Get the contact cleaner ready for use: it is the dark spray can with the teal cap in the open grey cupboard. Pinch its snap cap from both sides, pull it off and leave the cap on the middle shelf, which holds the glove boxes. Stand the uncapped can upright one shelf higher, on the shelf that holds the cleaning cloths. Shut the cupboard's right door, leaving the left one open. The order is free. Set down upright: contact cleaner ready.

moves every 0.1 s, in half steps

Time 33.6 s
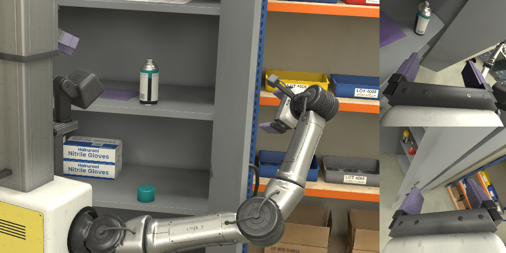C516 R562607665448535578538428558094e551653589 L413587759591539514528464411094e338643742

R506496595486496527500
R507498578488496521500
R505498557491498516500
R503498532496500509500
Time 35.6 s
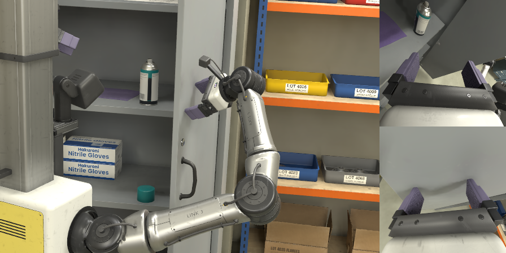C516 R510607681426543552525447581094e549644601 L413586759591539514528464411094e338643742

R398502531492490494500e485462544
R400502539492492492500e481458548
R405502545494496493500e476456553
R409502552494498495500e472456558
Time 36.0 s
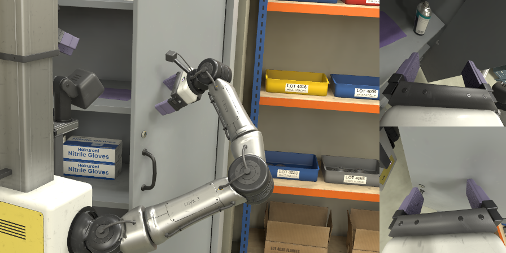C516 R485608690426550544517451585094e545636611 L413587759591539514528464411094e338643742

R414502560494502495500e466452562
R418502566494504493500e459452563
R422502572494508493500e454452565
R428500578494510495500e449454565
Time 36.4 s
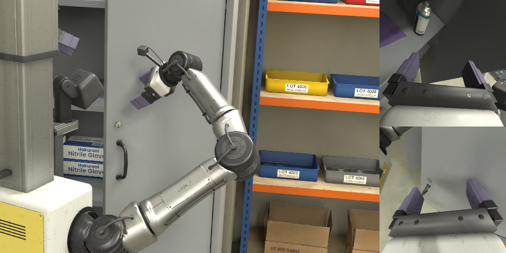C516 R467608704429556543518455587094e536625625 L413587759591539514528464411094e338643742

R435500583494512495500e443454564
R439502587494514493500
R447502590494516493500
R451500594494518495500
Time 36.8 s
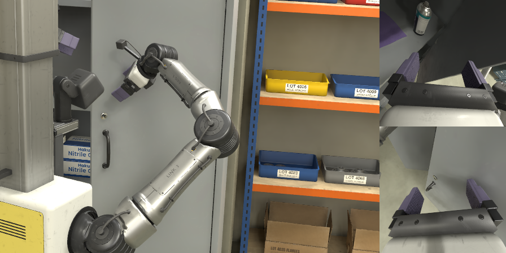C516 R454608722437562547524458588094e523616639 L413587759591539514528464411094e338643742

R460500596495522496500
R467502593495522496500
R479502582495520496500
R486500570497518497500e440488541
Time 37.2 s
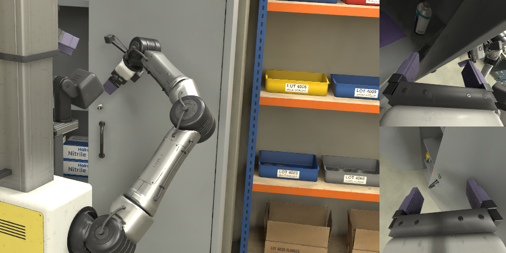C516 R446609742446566553536461585094e508612652 L413587759591539514528464411094e338643742

R492500558496516498500e449490532
R496498549498514499500
R497498540498512499500
R498500534499510497500
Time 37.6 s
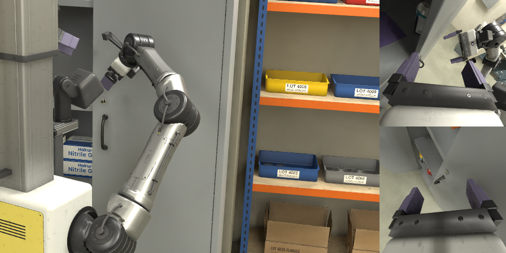C516 R445609753452568556544463582094e498611659 L413587759591539514528464411094e338643742

R500500530499508497500
R499500526498508499500
R501500522
R500502520500506500500
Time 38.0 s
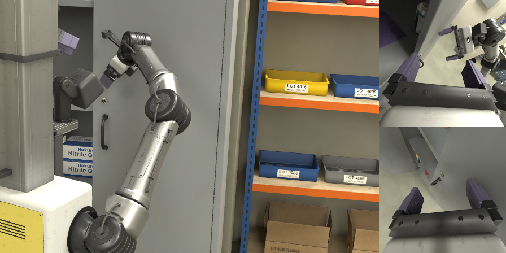C516 R444609758456569558548464580094e492611663 L413587759591539514528464411094e338643742

R501500513
hold
hold
hold
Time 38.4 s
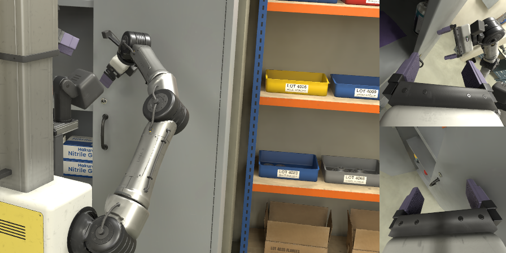C516 R445609760457569559550464579093e491611664 L413587759591539514528464411094e338643742

R499500478 L498494484
R499500447 L496488465
R502500426 L494486454
R502500422 L494488454
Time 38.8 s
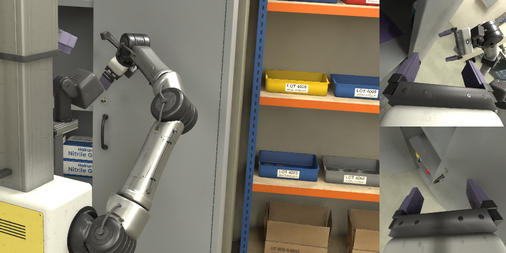C516 R444609750457569559550463579094e498608656 L413585753591539514529464411094e337641741

R500500436 L495488463
R499500458e517486462 L496492474
R501500478 L499496488
hold
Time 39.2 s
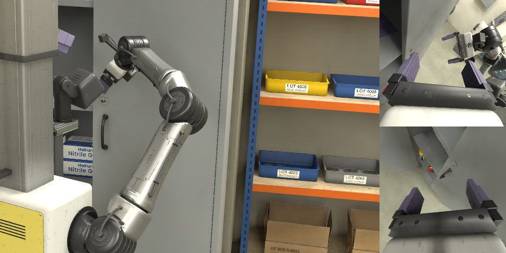C516 R445609740457569559549463579094e503605647 L412583747591539514529464411094e337640740

hold
L500500500
hold
hold
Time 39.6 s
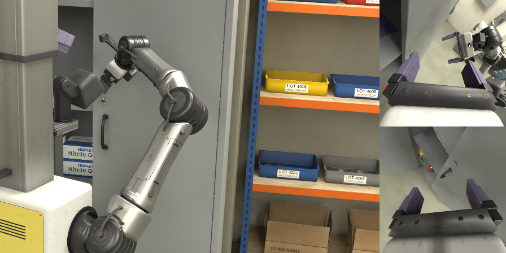C516 R445609740457569559549464579094e503605647 L412583746591539514528464411094e337640740

hold
hold
hold
hold
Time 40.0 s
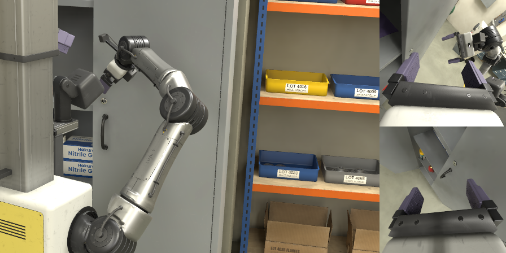C516 R445609740457569559549464579094e503605647 L412583746591539514528464411094e337640740

done
